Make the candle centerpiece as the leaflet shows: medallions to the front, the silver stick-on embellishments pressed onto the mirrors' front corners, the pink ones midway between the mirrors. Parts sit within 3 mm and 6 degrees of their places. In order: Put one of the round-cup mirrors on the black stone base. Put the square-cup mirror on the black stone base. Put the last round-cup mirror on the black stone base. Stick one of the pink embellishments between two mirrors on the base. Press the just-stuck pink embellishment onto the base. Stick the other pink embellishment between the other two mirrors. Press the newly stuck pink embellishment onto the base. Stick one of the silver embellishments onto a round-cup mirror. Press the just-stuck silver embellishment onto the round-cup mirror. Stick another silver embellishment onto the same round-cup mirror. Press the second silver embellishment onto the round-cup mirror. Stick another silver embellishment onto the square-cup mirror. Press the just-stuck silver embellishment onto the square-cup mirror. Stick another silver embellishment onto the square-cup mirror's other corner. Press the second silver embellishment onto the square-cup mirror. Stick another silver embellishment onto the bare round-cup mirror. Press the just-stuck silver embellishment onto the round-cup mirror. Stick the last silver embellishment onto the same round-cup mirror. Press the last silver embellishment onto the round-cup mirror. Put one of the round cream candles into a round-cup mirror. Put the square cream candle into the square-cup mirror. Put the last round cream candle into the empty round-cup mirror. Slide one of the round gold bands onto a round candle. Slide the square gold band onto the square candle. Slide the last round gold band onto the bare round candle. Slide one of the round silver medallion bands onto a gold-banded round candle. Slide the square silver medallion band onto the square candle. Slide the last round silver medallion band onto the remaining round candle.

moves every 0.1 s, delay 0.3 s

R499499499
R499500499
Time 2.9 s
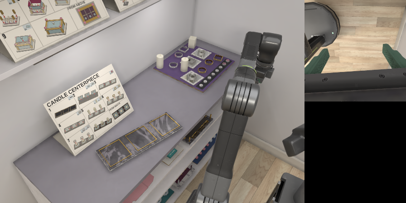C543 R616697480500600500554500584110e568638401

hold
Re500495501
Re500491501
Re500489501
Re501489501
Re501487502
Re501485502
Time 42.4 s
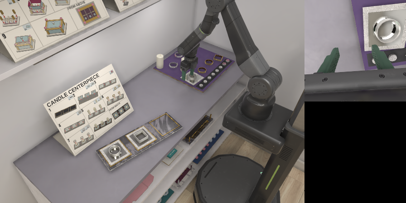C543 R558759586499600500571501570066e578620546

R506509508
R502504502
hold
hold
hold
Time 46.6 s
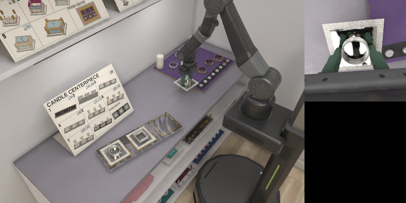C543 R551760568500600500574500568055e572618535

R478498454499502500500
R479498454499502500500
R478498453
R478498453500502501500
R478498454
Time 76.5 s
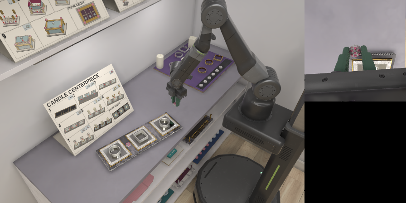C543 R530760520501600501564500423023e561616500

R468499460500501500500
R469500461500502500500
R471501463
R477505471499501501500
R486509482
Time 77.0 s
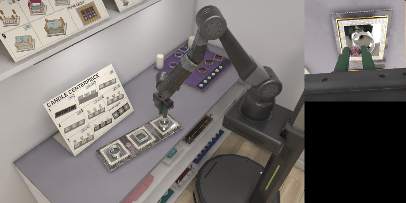C543 R510760495501600501561500421023e555621482

R494508491
R498503497500500500500
hold
hold
hold
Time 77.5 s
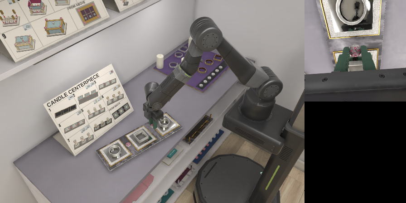C543 R501763483500600500560500420023e551627476

hold
R502499501
R503499501
hold
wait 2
R501507501
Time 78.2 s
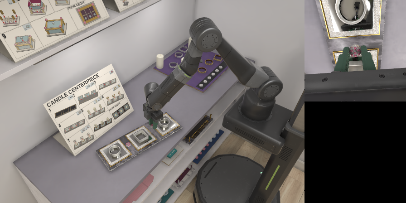C543 R501763483500600500560500420023e551626477

R501514501
R501516501
R501514500
R501510500
R501507500
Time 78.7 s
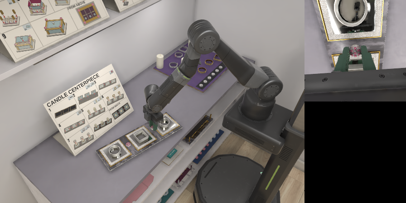C543 R501767484501600500560500420023e549629476

R501504500
R501502500
R501501500
hold
hold
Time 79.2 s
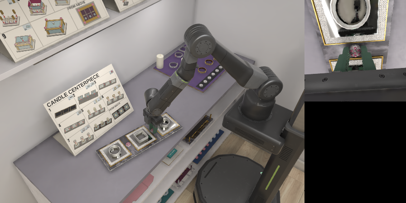C543 R501772484500600500560500420023e546633476

R501499500
hold
hold
hold
R501499500500500500510
R501499500500500500508
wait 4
R501497501
R502492501
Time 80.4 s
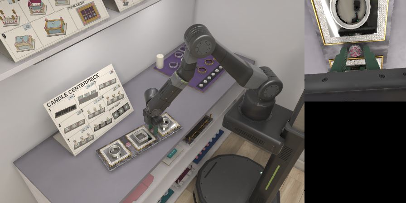C543 R501772483501600500560500420031e546633476

R500489503
R493493510
R490499514
R495502509
R500503502
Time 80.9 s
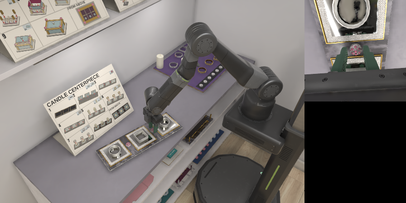C543 R501769484500600500560500420031e547631476

R501504500
R501503500
R501503500
hold
hold
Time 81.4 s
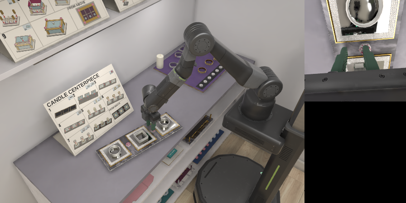C543 R498770488501600500560500420031e546633479

R501499500
R501494500
R503486502
R507479506500497501500
R516477517500491500500
R524479527500486500500
R529486532500484500500
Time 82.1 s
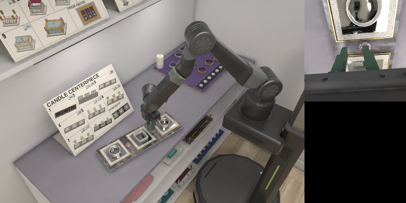C543 R499766488500600500561500421031e549628480

R530493532500483500500
R529497532500482500500
R529499531500482500500
R528500530501482500500
R527501529501482500500
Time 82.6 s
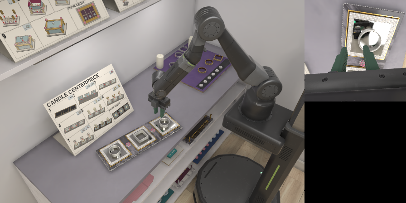C543 R512759504500600500581500441031e557619491

R527501528500483500500
R527500528500483500500
R526500528500482500500
R525500528500482500500
R525500528501482500500
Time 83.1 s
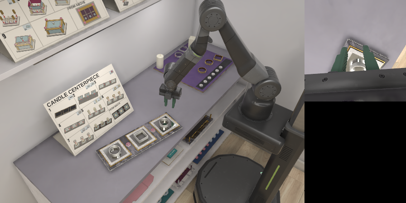C543 R527759520500600500596500472031e561616501

R526500527501482500500
R526501527500482499500
R525501527500482499500
R526501528501483500500
R526500528501483500500
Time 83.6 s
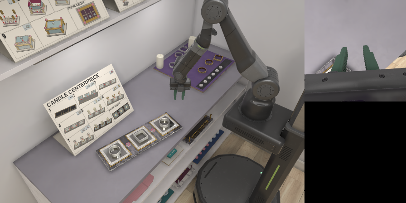C543 R540760536500600500600500506031e565615513

R526500528500482500500
R527501528500482500500
R527501529501482500500
R528501530501482500500
R529501531500482500500
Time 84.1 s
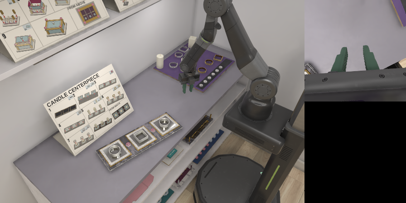C543 R553760550500600500593500536031e570614524

R529501532500482500500
R530503533501483499500
R529505531501485499500
R521508522501489500500
R513510512501494500500
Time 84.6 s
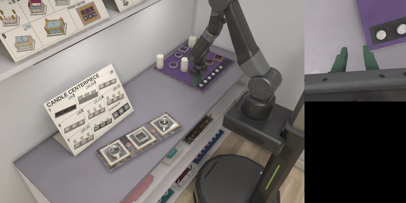C543 R568761567499600499575501566031e578615538

R506507505
hold
R500499499500500500500
hold
hold
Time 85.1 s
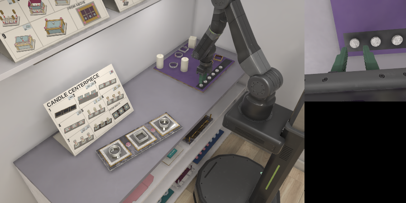C543 R578766578500600500563500578031e582619548

hold
hold
R500500498
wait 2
R500499499
hold
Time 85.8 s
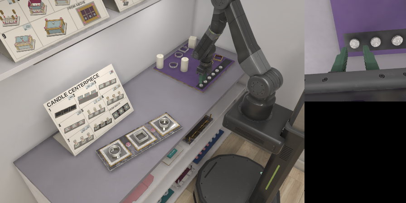C543 R578766578500600500563500578031e582619548

hold
R499506500
R499512500
R499514500
R500513500
R500510499
R501507499
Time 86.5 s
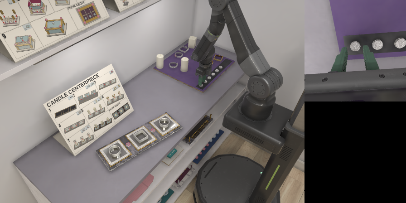C543 R577770578500600500563500578031e580623551

R501503499
hold
hold
R500499499500500500479
hold
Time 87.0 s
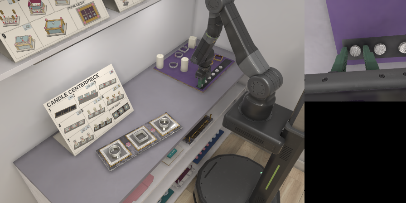C543 R577773578500600500563500578031e578626553

hold
hold
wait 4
R500493499
R499483498
R493477490
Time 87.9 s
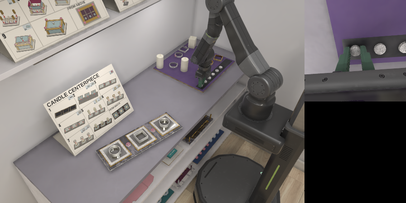C543 R577773578500600500563500578020e578626553

R482477477500501500500
R472481467
R467488461500502500500
R465494460500502500500
R465497459500502500500
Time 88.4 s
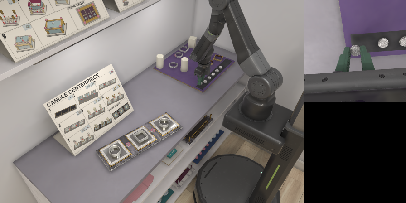C543 R573765574500600500563500578020e579619544

R466498459
R466498459499502501500
R465498459499502501500
R465499459499502501500
R465499459499502500500
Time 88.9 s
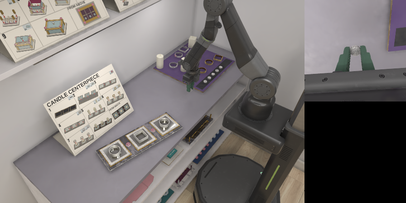C543 R552761549501600501566499575020e567615521

R465499460500502500500
R466499460500503501500
R466499459
R465498459499502500500
R465498460499502500500
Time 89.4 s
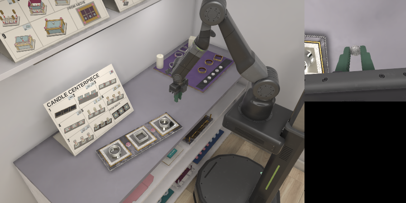C543 R532761527501600501569499572020e560617503

R466499460499502501500
R466499460500503501500
R466498460
R466498460499502500500
R467498461499502500500
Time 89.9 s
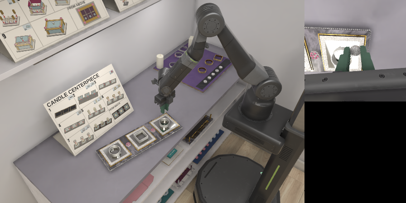C543 R515760506500600500572500570020e556620491

R467498461500502500500
R466498460500502501500
R466498460499502501500
R466498460499502501500
R466498460500502501500
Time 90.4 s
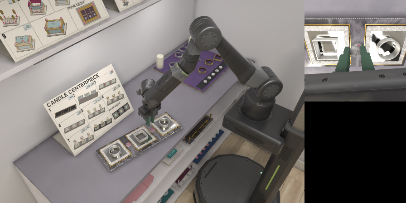C543 R495760483501600501575499567020e550627477

R466498460500502500500
R466498460499502500500
R466499461499502501500
R466499460500502501500
R467500461500502501500
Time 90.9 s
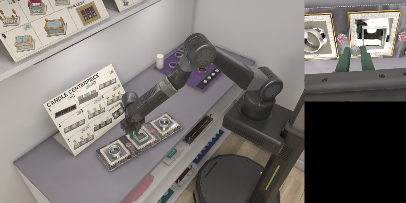C543 R476759461501600501577499564020e545639465

R469501462
R475504470499501500500
R484509481
R492508491
R498503497500500501500
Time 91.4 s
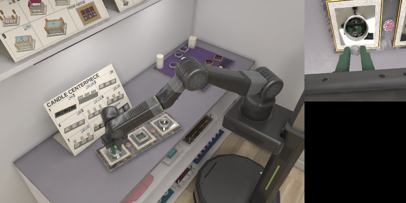C543 R457760439500600501579499561020e538658454

hold
hold
hold
hold
hold
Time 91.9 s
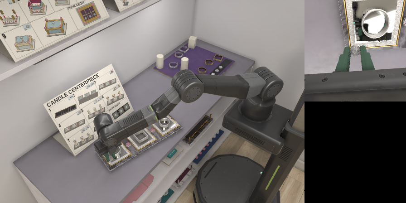C543 R452763433500600500580500560020e536667451

R502499501
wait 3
R502505501
R502511501
R501513501
R501511500
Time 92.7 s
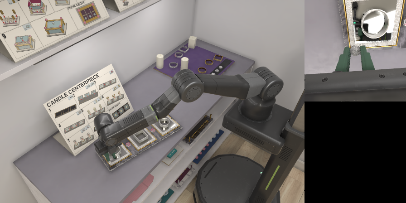C543 R452764433500600500580500560020e535668451

R501509500
R501506500
R501503500
R501502500
hold
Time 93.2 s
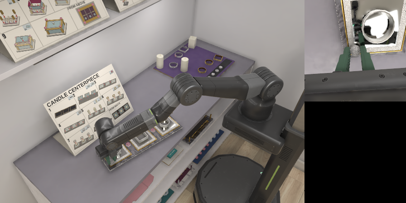C543 R452770433500600500580500560020e535671451

hold
R502500500500500500511
hold
hold
hold
R501497501
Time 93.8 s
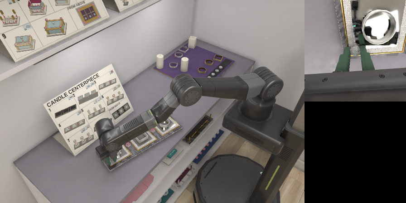C543 R452771433500600500580500560026e534672451

R501492501
R502487501
R509490505
R516497510
R512500508
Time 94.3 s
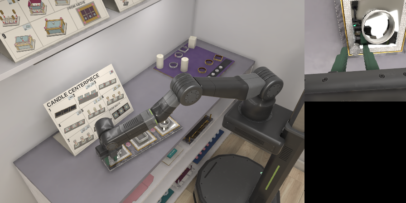C543 R452768434500600500580500560031e535670451

R505502503
R502504500
R501505500
hold
hold
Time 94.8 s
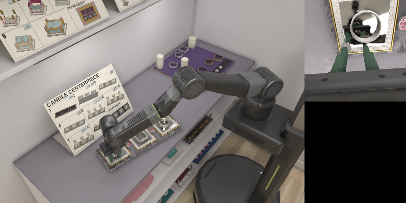C543 R456769436500600500580500560031e536665452

R501499500
R502494501
R503485503
R507478507
R516477517
R525479528500499500500
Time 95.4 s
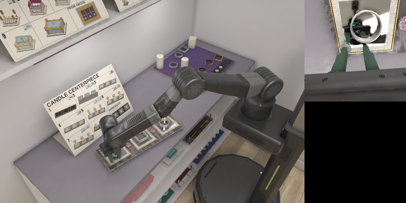C543 R457767436500600500580500560031e537662453

R531484535
R534491538500498500500
R535497540
R535499539500498500500
R535500539
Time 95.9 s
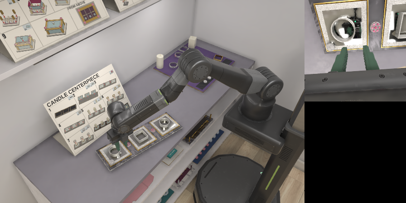C543 R468757450500600500579500561031e544642461

R535500540501498500500
R535501540501498499500
R535501539500498499500
R535500539500498500500
R535500540500498500500
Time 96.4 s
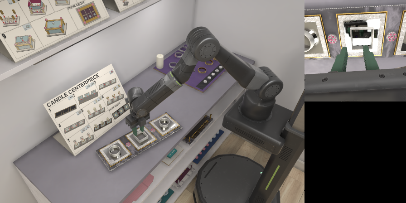C543 R487757472500600500577500564031e550629473

R535500540500498500500
R535501539501498500500
R535501539501498500500
R535500540500498500500
R535500540500498499500
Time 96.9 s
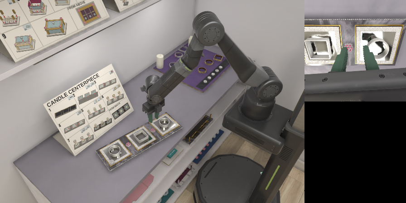C543 R506758495500600499574501567031e555621485

R535501539501498499500
R535501539501498500500
R535500540500498500500
R535500540500498500500
R535501540501498500500
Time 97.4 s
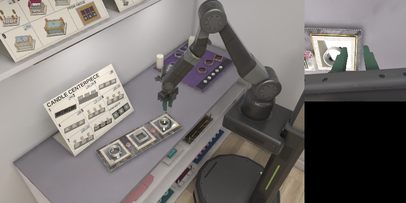C543 R525759517500600500571500570031e560616499

R535501539501498500500
R534501539500498500500
R535501539500498500500
R535500540501498500500
R535500540501498499500
